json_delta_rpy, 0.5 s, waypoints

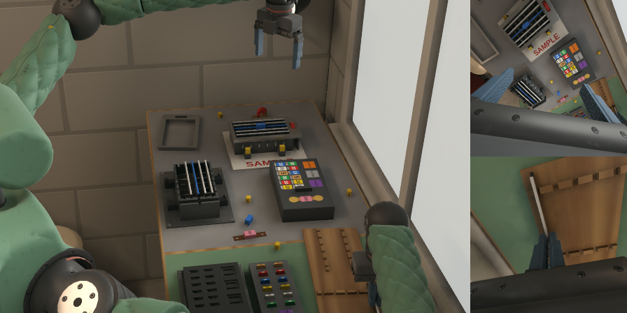R 620 -488 33, 1 0 -100, -70 72 0, 5. L 915 30 341, 0 0 -100, 0 -100 0, 110. Base. Camera -450 -1016 1127, 64 55 -54, 66 -75 1

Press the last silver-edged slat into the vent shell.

{"right": {"position": {"x": -0.2, "y": -0.1, "z": 24.2}, "rotation": {"roll": 0.0, "pitch": 0.3, "yaw": 0.0}, "grip": 0.00}, "left": {"position": {"x": 0.0, "y": 0.1, "z": 0.1}}, "base": {"forward": 0.0, "left": -0.1, "turn_left": 0.0}}
